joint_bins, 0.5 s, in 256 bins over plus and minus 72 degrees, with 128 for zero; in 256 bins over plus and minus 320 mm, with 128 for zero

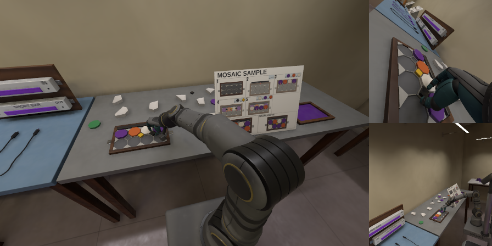R joints -34 0 -19 118 57 28 -74, 468 196 877, 16 16 -97, 69 69 23, 12, tips 12 22 104, 13 56 105, 6 37 54. Torso joints 368. Base. Head -12 44. Camera 20 142 1345, 70 -15 -69, -21 -98 0

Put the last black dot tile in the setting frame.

128 126 128 126 121 130 136 57 128 126 128 128 130 128 128 128 131 128 128 128 128 128 128
